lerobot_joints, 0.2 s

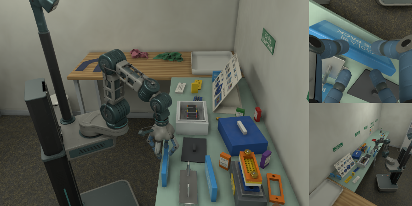R joints 46 14 -1 124 0 57 -105, 320 -370 979, 0 0 -100, 71 70 0, 54, tips 0 -37 157, 36 0 157, 0 36 157, -36 0 157. Torso joints 593. Base. Camera -34 -1209 1789, 31 80 -52, 92 -39 -5
{"j1.pos": 45.8, "j2.pos": 14.3, "j3.pos": -1.0, "j4.pos": 124.3, "j5.pos": 0.1, "j6.pos": 57.0, "j7.pos": -104.7, "grip.pos": 34, "thumb_x.pos": 0.0, "thumb_y.pos": -37.2, "thumb_z.pos": 157.5, "index_x.pos": 35.7, "index_y.pos": 0.0, "index_z.pos": 157.0, "middle_x.pos": 0.0, "middle_y.pos": 35.7, "middle_z.pos": 156.9, "ring_x.pos": -35.7, "ring_y.pos": 0.0, "ring_z.pos": 156.6, "t1.pos": 592.7, "forward.pos": 0.0, "left.pos": 0.0, "turn_left.pos": 0.0}

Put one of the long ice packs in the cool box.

{"j1.pos": 43.8, "j2.pos": 17.2, "j3.pos": 1.0, "j4.pos": 123.1, "j5.pos": 0.3, "j6.pos": 56.0, "j7.pos": -92.0, "grip.pos": 35, "thumb_x.pos": 0.0, "thumb_y.pos": -37.7, "thumb_z.pos": 157.8, "index_x.pos": 37.4, "index_y.pos": 0.0, "index_z.pos": 157.4, "middle_x.pos": 0.0, "middle_y.pos": 37.3, "middle_z.pos": 157.4, "ring_x.pos": -37.3, "ring_y.pos": 0.0, "ring_z.pos": 157.0, "t1.pos": 592.7, "forward.pos": 0.1, "left.pos": 0.0, "turn_left.pos": 0.0}
